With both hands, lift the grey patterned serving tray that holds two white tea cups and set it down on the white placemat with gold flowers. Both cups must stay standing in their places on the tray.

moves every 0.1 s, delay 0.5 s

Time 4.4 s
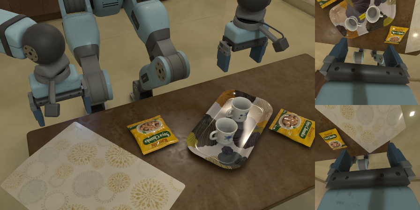C542 R445616373500600500408500462094e357564420 L553609412500600500408500462094e593578502

hold
R500502500 L500502500
R500507500e500507500 L500507500e500507500
R500514500e500514500 L500514500e500514500
R500520500e500519500 L500520500e500519500
R500524500e500521500 L500524500e500521501
R500525500e501522500 L500525500e499522501
R500520500e500520500 L500520500e500520500
R500519500e500520500 L500519500e500520500
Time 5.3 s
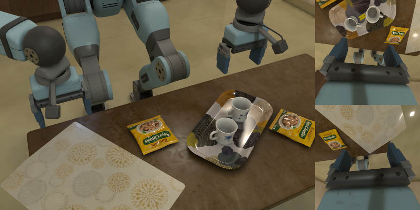C542 R445618373500600500408500462094e357565420 L553611412500600500408500462094e593579502

R500520500e500520500 L500520500e500520500
R500520500e500520500 L500520500e500520500
R500519500e500520500 L500519500e500520500
R500519500e500520500 L500520500e500520500
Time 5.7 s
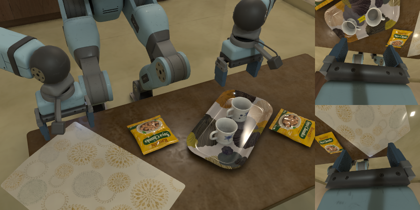C542 R445629373500600500408500462094e357574421 L553622412500600500408500462094e593589502

R500520500e500520500 L500520500e500520500
R500520500e500520500 L500520500e500520500
R500519500e500520500 L500519500e500520500
R500517500e500519500 L500517500e501519500
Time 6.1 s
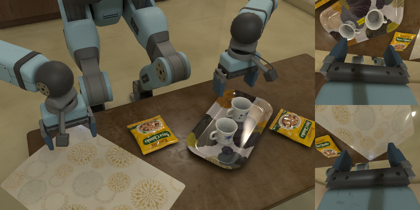C542 R445638373500600500408500462094e357583421 L553630412500600500408500462094e593598502

R500512500e499516499 L500512500e501516499
R500505500 L500505500
R500501500
hold
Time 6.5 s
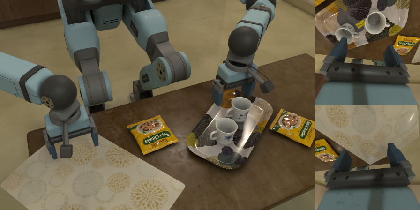C542 R445646373500600500408500462094e357592421 L553639412500600500408500462094e593607502

hold
hold
R511501501500498498500 L503502506499498500500
R524502502499496496500 L507503512497496499500
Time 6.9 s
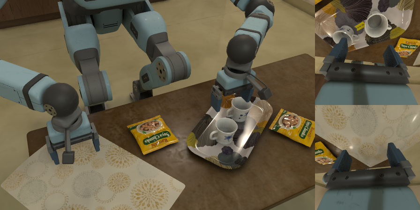C542 R445651373500600500408500462094e357599420 L553643412500600500408500462094e593613502

R540502503498494493500 L512505520494492498500
R553503504498492490460 L515506528493490498460
R560504505497491489460 L517507531492489499460
R562504505496491489460 L517507532492488499460
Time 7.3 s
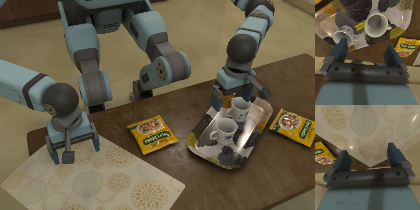C542 R445651373500600500408500461094e357598420 L553643412500600500408500461094e593613502

R562504506496490488460 L517508532492488499460
R562504506496490488466 L517509533491489499467
R562505505495491489500 L517509533491489500500
R562504505495491489500e542512504 L517509532491488500500
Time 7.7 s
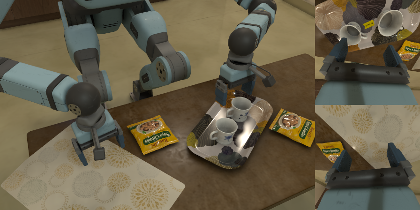C542 R465652374513599498413510452094e367602418 L559646422503600491413498450094e600617513

R562505506495491488500 L517510532491488501500
R561506505494491488500 L517512532491489501500e512495547
R556507504493492490500 L516513528491490501500
R549508504494494491500 L514515523492491501500
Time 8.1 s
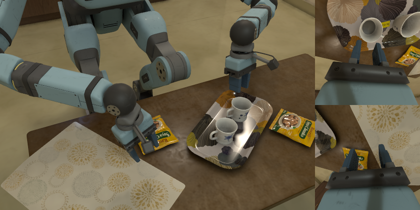C542 R493654376530595495424521439054e384606416 L567649437507597478424491436030e608620532

R535508503496495493500 L510515514494493501500
R521508501497497495500 L507513506496495501500
R509505500 L503508502
hold
